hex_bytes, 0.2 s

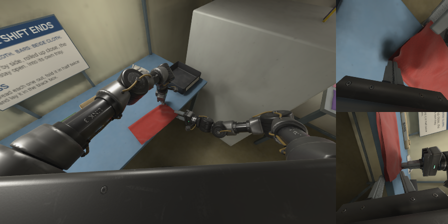R 63 664 406, -79 31 53, -25 -95 18, 43. L -34 650 495, 1 100 -1, -22 -1 -98, 2. Base. Head -3 57. Camera 671, 0 84 54, 100 0 0

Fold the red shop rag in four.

7FE8067FF800800800B64800800800800800800FED800800800800800
